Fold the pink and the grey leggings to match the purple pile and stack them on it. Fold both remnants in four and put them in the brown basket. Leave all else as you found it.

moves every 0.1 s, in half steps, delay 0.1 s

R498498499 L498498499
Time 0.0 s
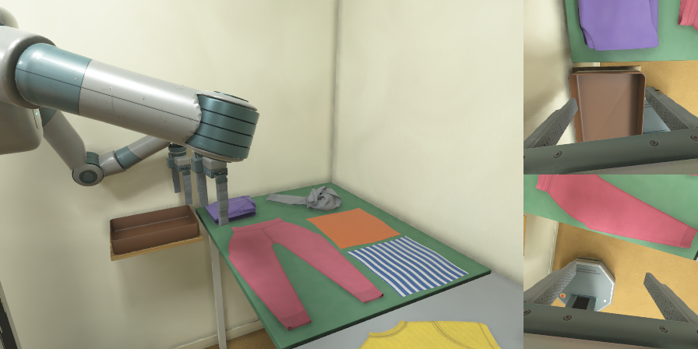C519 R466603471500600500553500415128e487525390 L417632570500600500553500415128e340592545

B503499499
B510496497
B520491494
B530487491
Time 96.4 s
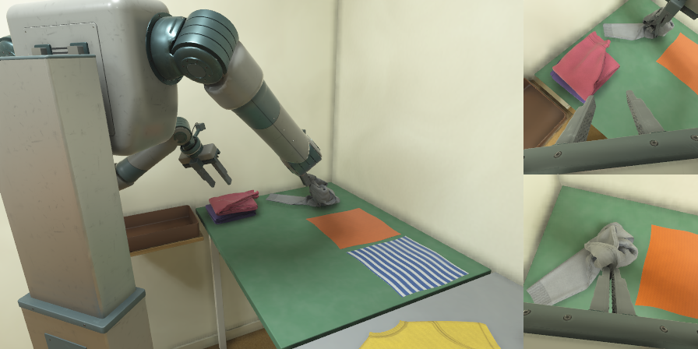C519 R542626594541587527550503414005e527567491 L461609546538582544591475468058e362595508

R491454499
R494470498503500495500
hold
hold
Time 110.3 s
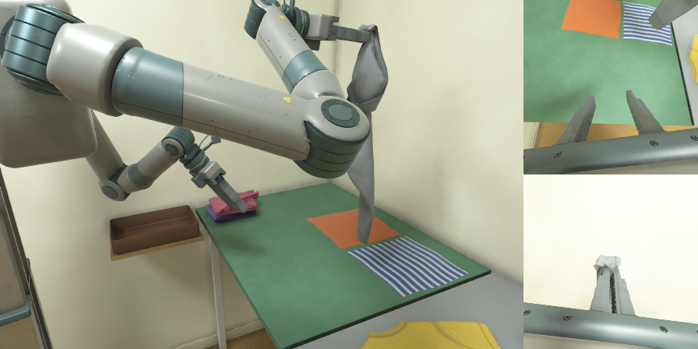C519 R564492479588515545545505411005e528529383 L482607492559580513551475417058e378595521

R475510519499498504500 L482468553519530477500
R471514521499496504500 L485464556520532475500
R469520520499496504500 L487460554520532475500
R465524519499496504500 L489458551518532474500
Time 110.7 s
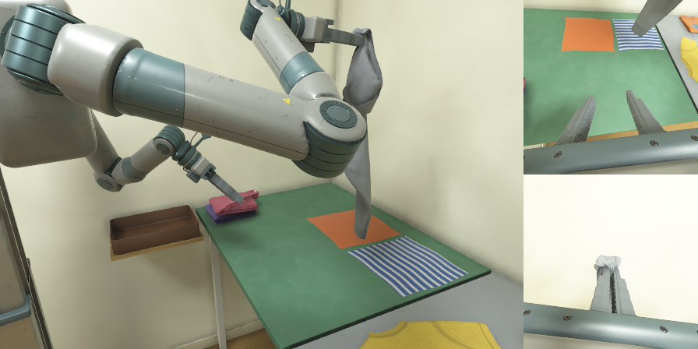C519 R560494482587517546546506411005e528530386 L480603501570570510534479408058e367590535

R463530518499496504500 L491456545517532475500
R460532518499496504500 L490456542519532477500
R459534520 L492454539520532475500e443440585
R459536520501498506500 L495454535520532475500
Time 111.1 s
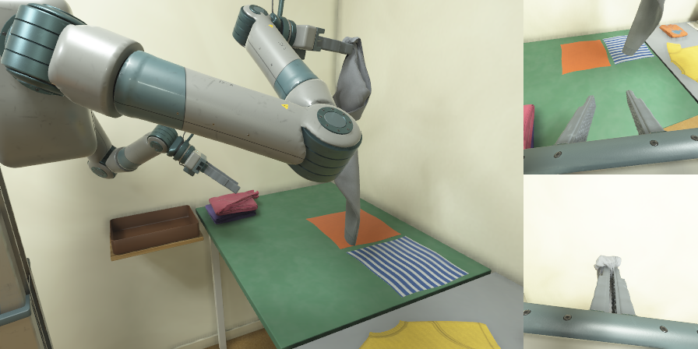C519 R555499485586519548548507412005e527533389 L479596508580560504515486402058e357583548

R455540522501496506500e489524522 L499452533515530472500
R453546521500496507500e488526521 L499450529511530471500
R501492498500500500500e501498498 L499498502500500500500
R512478494500502497500
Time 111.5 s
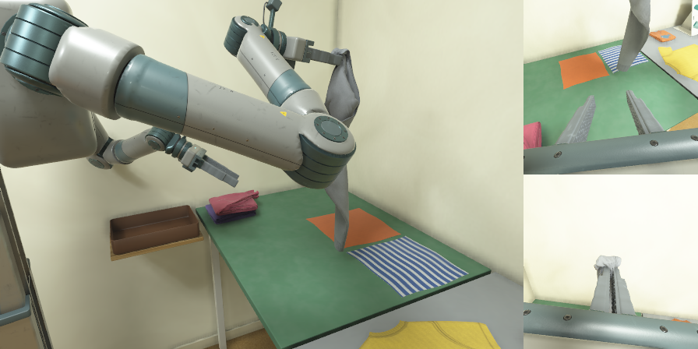C519 R549505488584522549549509413005e525537392 L479593510583555500507490401058e353579553

hold
R505488496500500497495
L497498500
hold
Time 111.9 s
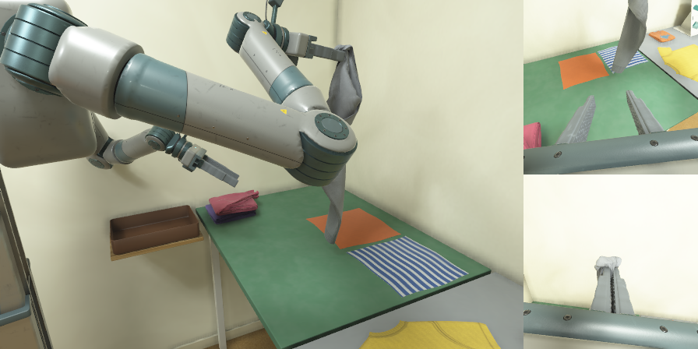C519 R552502486585520549548508413003e526535391 L479593509583555500507489401058e354579553

hold
hold
hold
hold
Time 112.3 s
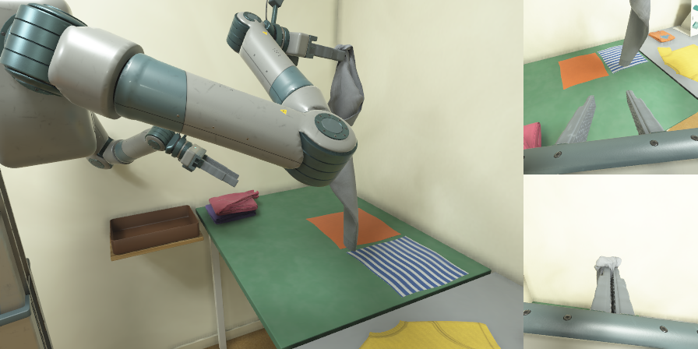C519 R552502486585520549548508413003e526535391 L479593509583555500507490401058e354579553

hold
hold
hold
hold
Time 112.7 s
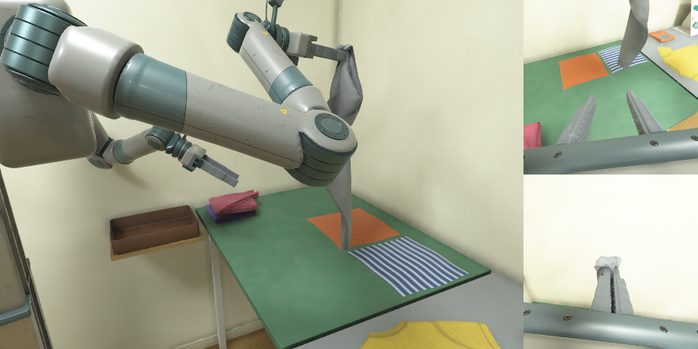C519 R552502486585520549548508413003e526535391 L479593509583555500507490401058e354579553

hold
hold
hold
hold
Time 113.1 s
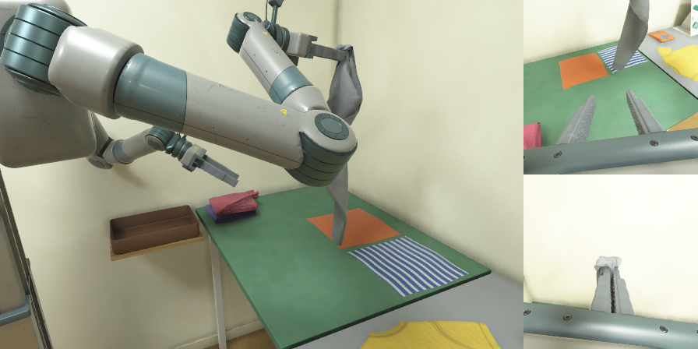C519 R552502486585520549548508413003e526535391 L479593509583555500507489401058e354579553

hold
hold
hold
hold
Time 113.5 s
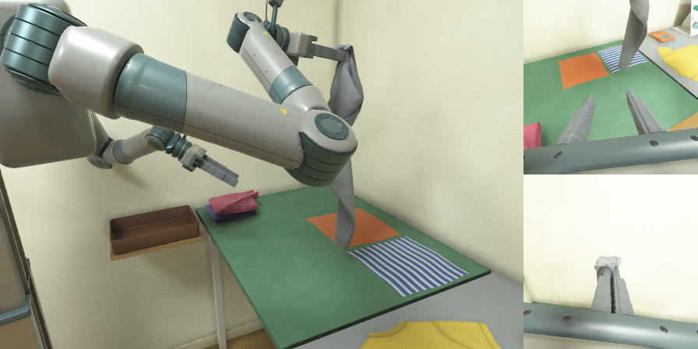C519 R552502486585520549548508413003e526535391 L479593509583555500507489401058e354579553

hold
hold
hold
hold
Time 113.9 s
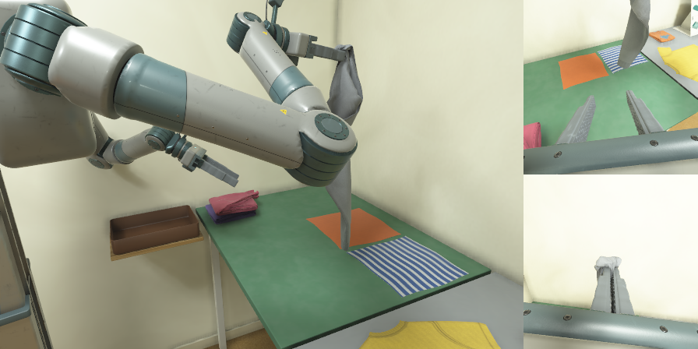C519 R552502486585520549548508413003e526535391 L479593509583555500507490401058e354579553

hold
hold
hold
hold
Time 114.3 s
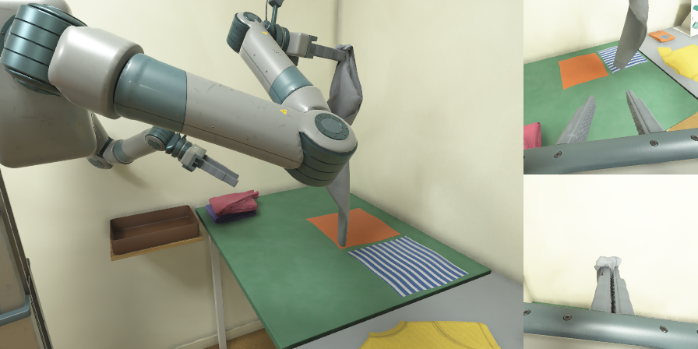C519 R552502486585520549548508413003e526535391 L479593509583555500507490401058e354579553

B499493500
B497480500
B494464500
B492452499
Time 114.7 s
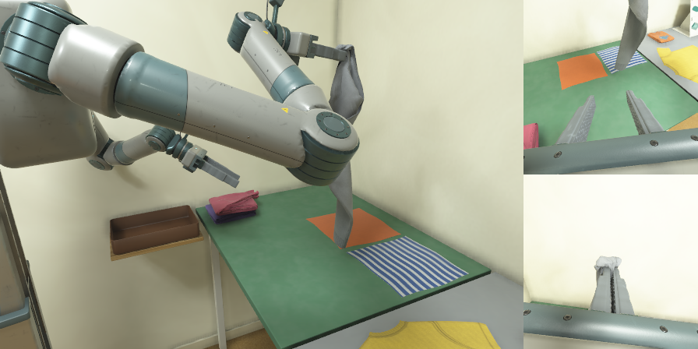C519 R554502482585520548548507413003e529535384 L481593505583555500507489401058e357579546

B491446499
B491447499
R496498502500500500500 B492455499
B495469499
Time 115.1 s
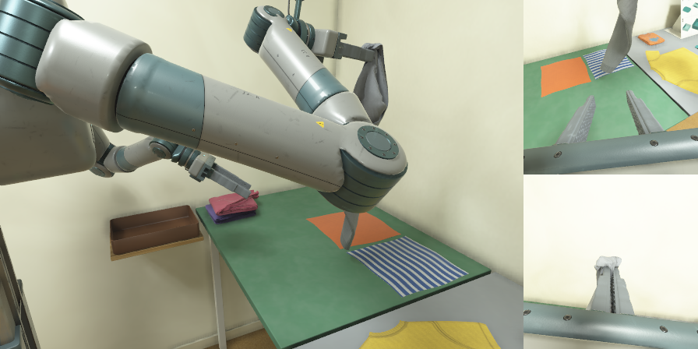C519 R566502457585520549548508413003e538535363 L492593481583556500507490401058e366579526

B498487500
hold
R492496511
hold
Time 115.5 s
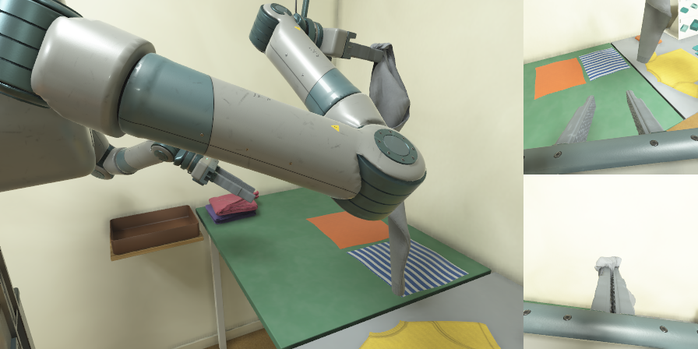C519 R566502458585520548548507413003e539535362 L492593481583555500507489401058e367578524

hold
hold
hold
hold
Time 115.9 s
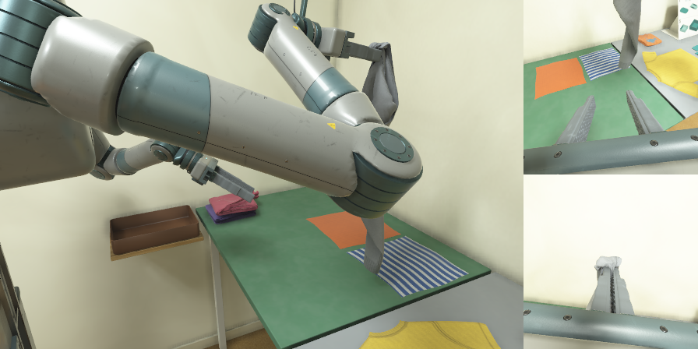C519 R566502456585520548548508413003e539535360 L493593479583555500507490401058e368579523

hold
hold
hold
hold
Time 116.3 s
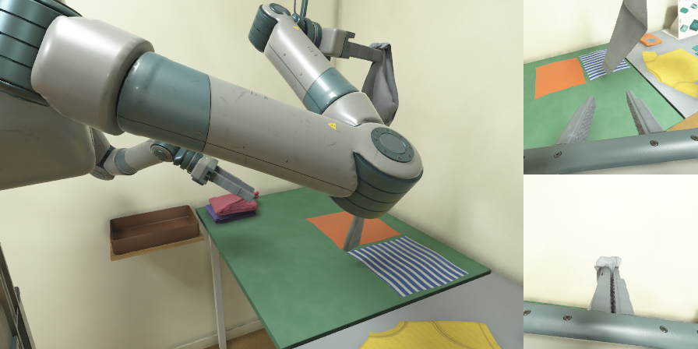C519 R566502456585520548548508412003e539535361 L493593480583555500507489401058e368579523

hold
hold
hold
hold
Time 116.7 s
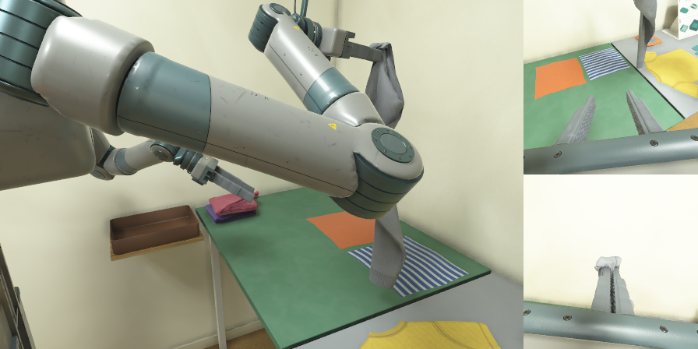C519 R566502456585520548548508413003e539535361 L493593480583555500507489401058e368579523

hold
hold
hold
hold
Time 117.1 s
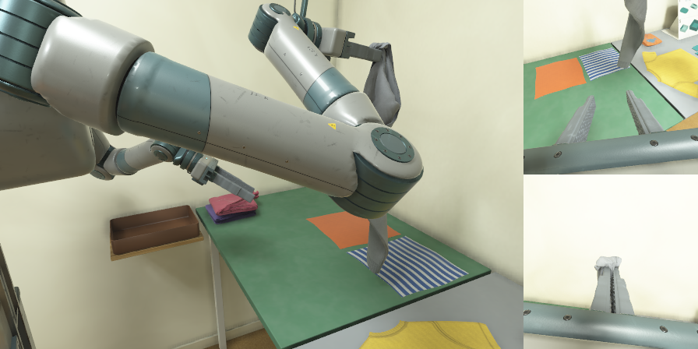C519 R566502456585520548548508413003e539535361 L493593480583555500507489401058e368579523

hold
hold
hold
R488500511 L497490505502496497500
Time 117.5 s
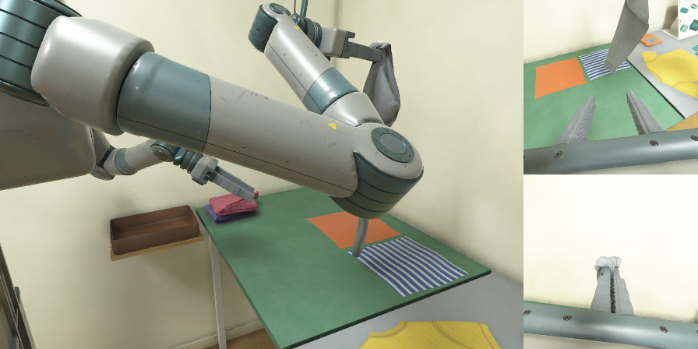C519 R566502456585520548548508413003e539535361 L493593480583555500507489401058e368579523

R477504526502498501500 L496482512505494493500
R459510547503496502500 L496470524509488487500
R446516563504496505500 L494460533513484482500
R438522574504494505500e482520578 L494454537514482480500
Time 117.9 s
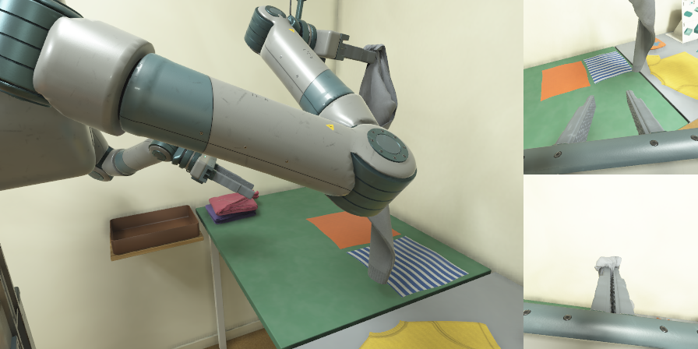C519 R562503462584521550549510413003e538537367 L493590483586551506511493401058e366580522

R436526577504494505500e478520580 L495450538515482479500
R436530577504494505500e477520574 L496450537513482478500
R439534577504492505500e472526571 L499452536513486478500
R440536575503490507500e471526565 L500452534511490478500
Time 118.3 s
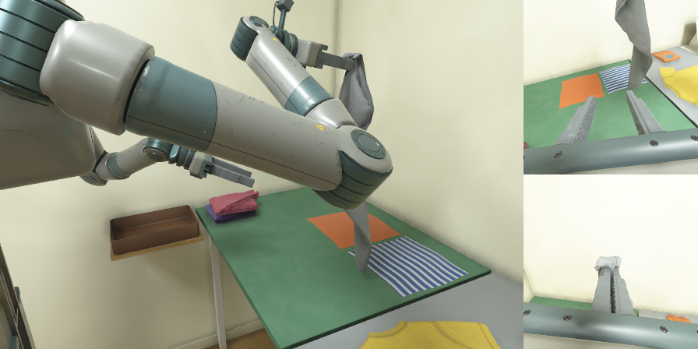C519 R552508474582522553551512415003e535540380 L492582489590540517520498402058e363582518

R441540574501490506500e471526558 L500452534508494479500
R442544572501490506500e470526553 L500454532504498481500
R443548570499490504500e470526550 L501454530504500481500
R447548565499488504500e469528541 L503454527505502482500
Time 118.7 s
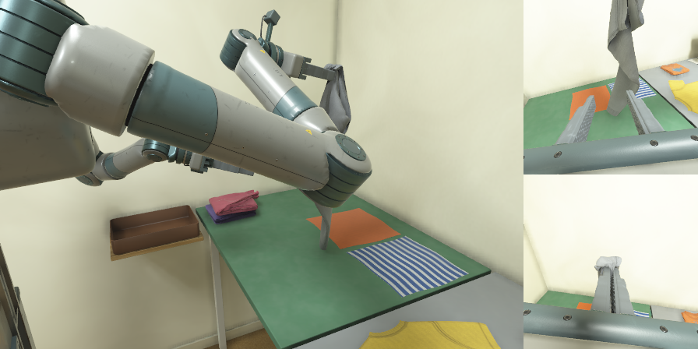C519 R543515486579525557555514418003e530544389 L492575494593530521522499402058e359581519

R453548560499490504500e470528535 L504460522504502483500
R461540548499492504500e476522527 L505466518505500486500
R470532535499494504500 L502474514502500490500
R481520521 L503482507
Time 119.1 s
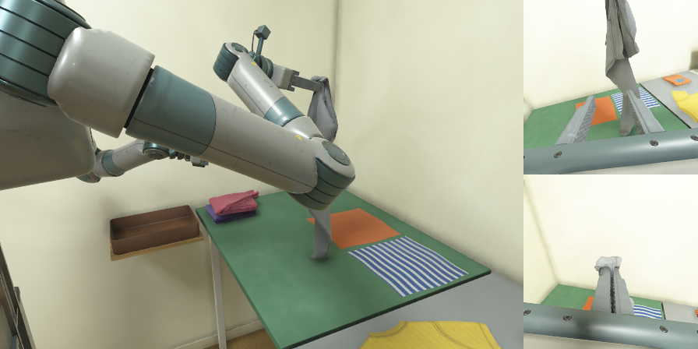C519 R537522495575527560558515420003e526548394 L493570498595522521521500402058e357580520

R490510508500496500500 L500490503501500496500
hold
L500498497
hold
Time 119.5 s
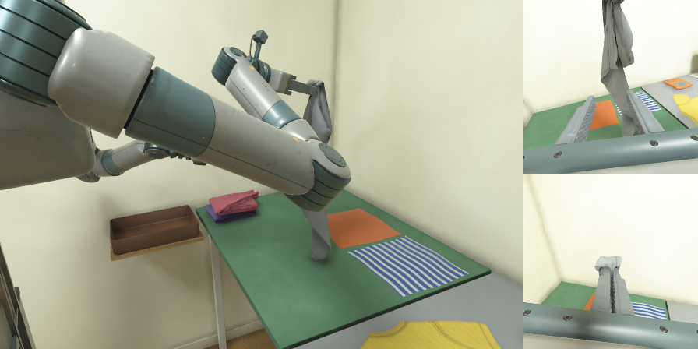C519 R536524496574527561559515421003e525549394 L493569499596520521521499402058e356580521

R500498497500500500500
hold
hold
L501498496
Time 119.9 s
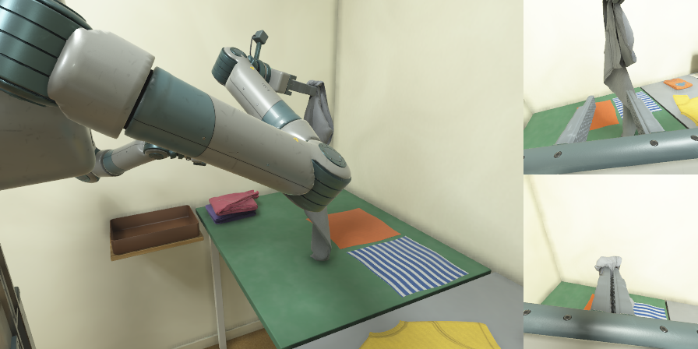C519 R536524496575528561559515421003e525549395 L493569499596520521521499402058e356580520

R498496496 L502498494
hold
hold
hold
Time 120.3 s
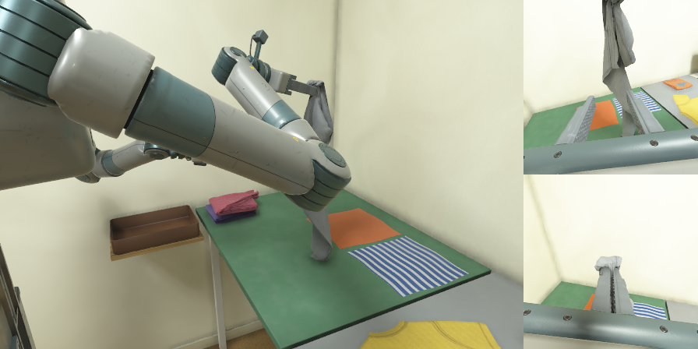C519 R536524496575528561559515421003e525549395 L494569498596520521521499402058e356580520

hold
hold
hold
hold
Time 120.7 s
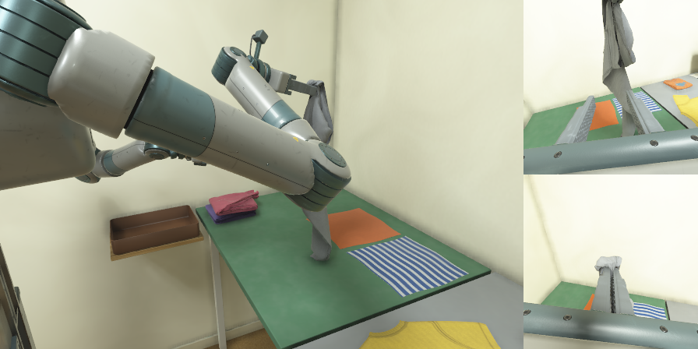C519 R536524496575528561559515421003e525549395 L494569498596520521521499402058e356580520

hold
hold
hold
hold
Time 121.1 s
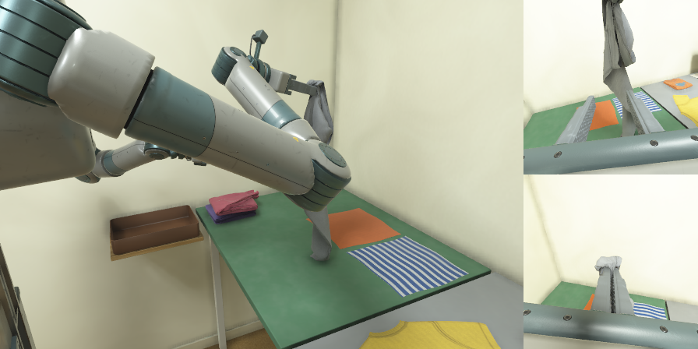C519 R536524496575528561559515421003e525549395 L494569498596520521521499402058e356580520

hold
hold
hold
hold
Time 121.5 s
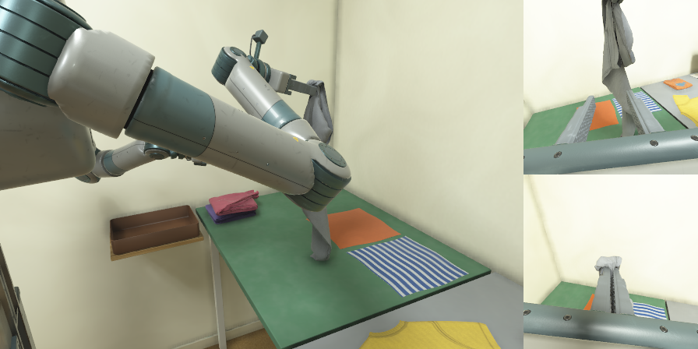C519 R536524496575528561559515421003e525549395 L494569498596520521521499402058e356580520

hold
hold
hold
R500500497501502506500 L501500496
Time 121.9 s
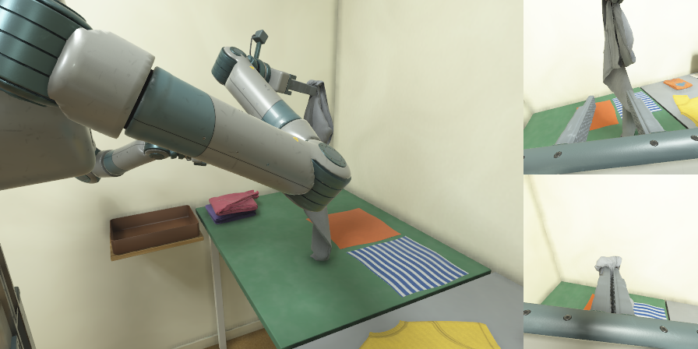C519 R536524496575528561559515421003e525549395 L494569498596520521521499402058e356580520

R500502497502504511500 L503502495501500498497
R497506498503508520500 L507504493
R497510498506512526500 L512506494
R498512496507514532500 L513506495501498496500
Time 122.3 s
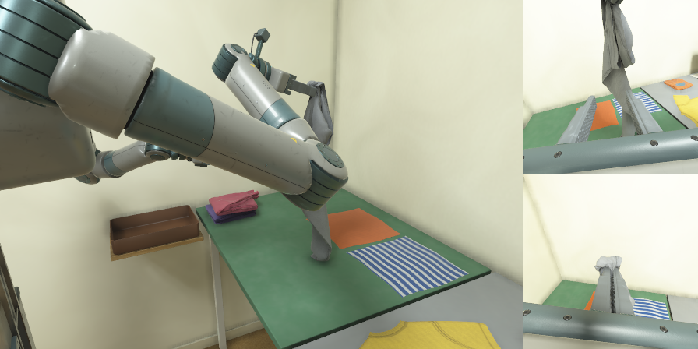C519 R536525496574533559555521419003e523549397 L495570498596519521521500402055e357581519

R500512497506516533500 L515506493501498496497
R500512497506516533500 L515508493501498496500
R498512496506516533500 L515506493501500496497
R498512496506516533500 L515506493501500496500
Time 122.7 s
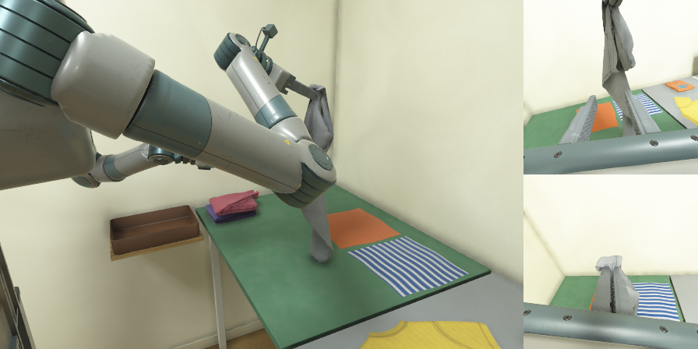C519 R536527497572545554543532416003e519551403 L497571497596517522522499402049e358583516

R498512496506516533500e480502532 L515506493503500495500
R500512497508516535500e481500531 L515508493
R500512497508516535500 L515508493502498497496
R500512497508516535500 L515506493501498496500
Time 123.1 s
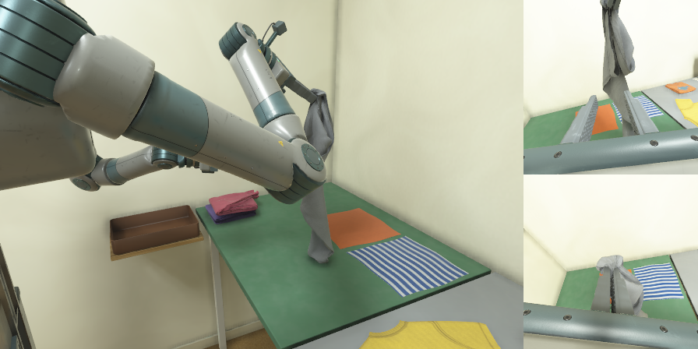C519 R536529497567556549529542414003e516551408 L500572497596515522522500403045e359585514

R498512496506516533500 L516508491501498496497
R498512496506516533500e506478512 L515508493501500496500
R498512496507516532500e532456496 L515508493501500496500
R501510496505516531500e544450487 L515506493501500496500
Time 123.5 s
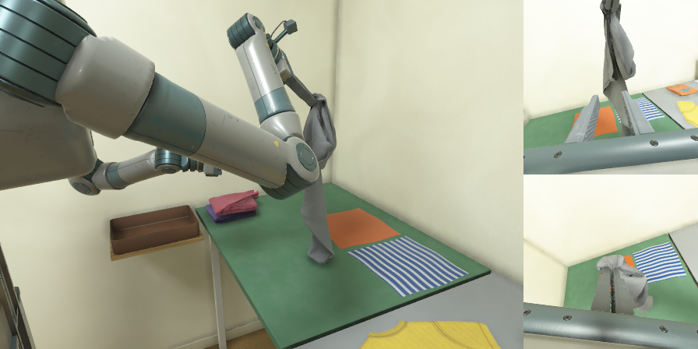C519 R536532497560566546513548413003e516549411 L502574496597512523523500403042e361587510

R501510496505514531500e536458486 L513506492
R499508494504512525500e523472492 L510504492502498497500
R498504496503508520500e516480494 L506502495501500498497
L503500495501500498500
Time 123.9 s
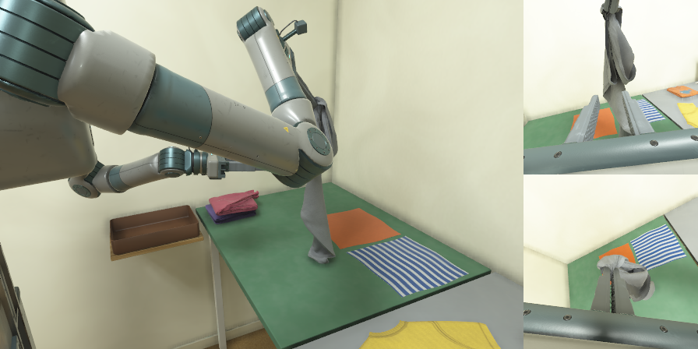C519 R536534496553573544500551414003e520543410 L504575495597511523523500403039e362589508

R498498496503502507500 L501498498
R500498497
hold
hold
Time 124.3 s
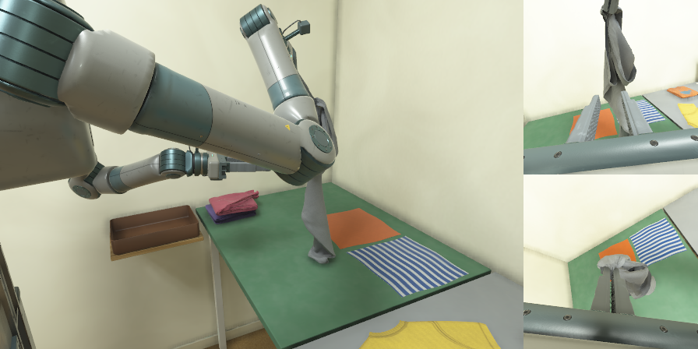C519 R536534497551574544498552414003e521543409 L504575495597510523523500403039e362589508

hold
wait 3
R499498494
R500498493
hold
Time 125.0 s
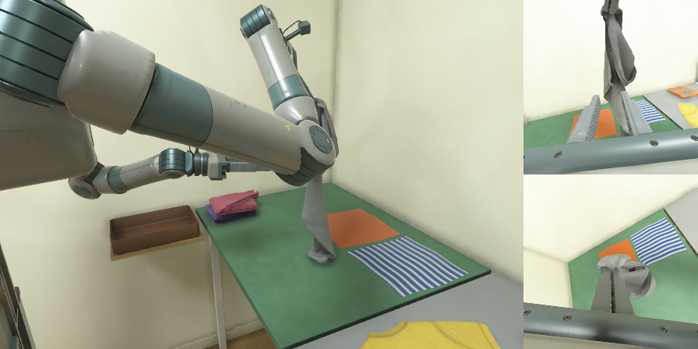C519 R536534496551574544498552414003e521543409 L504575496597510523523500403039e362589508

hold
hold
hold
hold
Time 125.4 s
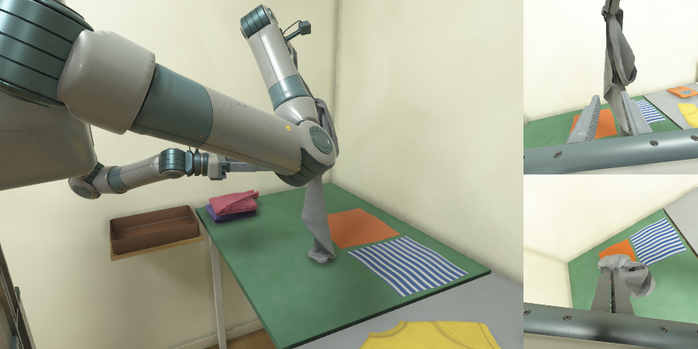C519 R536534496551574544498552414003e521543409 L504575496597510523523500403039e362589508

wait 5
L505500496
L512500496500500500497
L525502496
L534504497e537502499
L539504496e543502498
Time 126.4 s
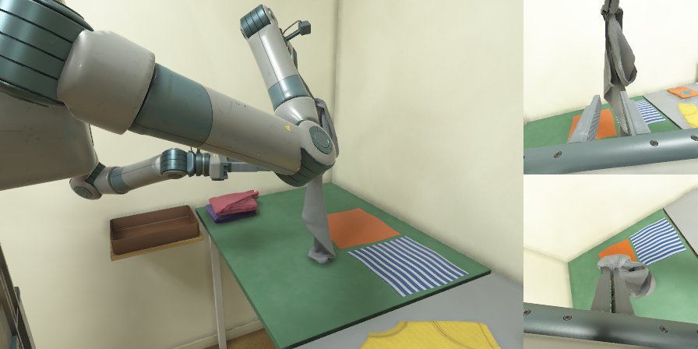C519 R536534496551574544498552414003e521543409 L507575495597510523523500403036e365589507

L541504497500500500497e543502498
L539502496e542502495
L535504495e538502498
L529502496e534502497
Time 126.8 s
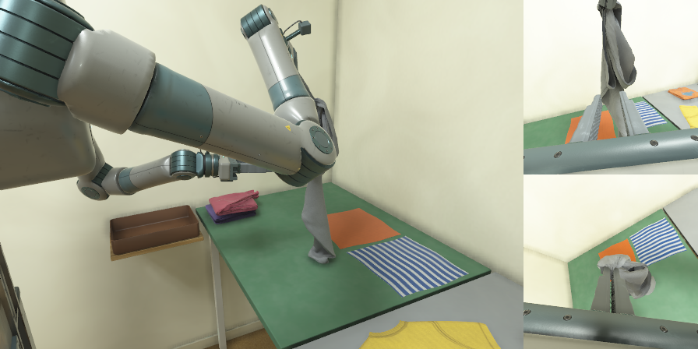C519 R536534496551574544498552414003e521543409 L513576495597510523523500403033e371590507

L522500496e526502498
L514500498e517500500
Le510500500
hold
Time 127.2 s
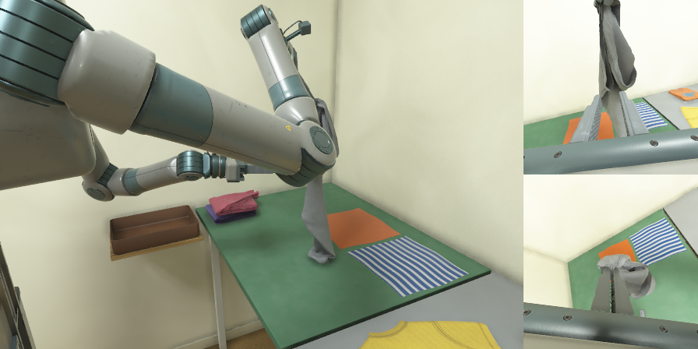C519 R536534496551574544498552414003e521543409 L517577495597510523523500403033e374590506

hold
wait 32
L504498498501496498500
L511498498501492498497
L520498499501486498500
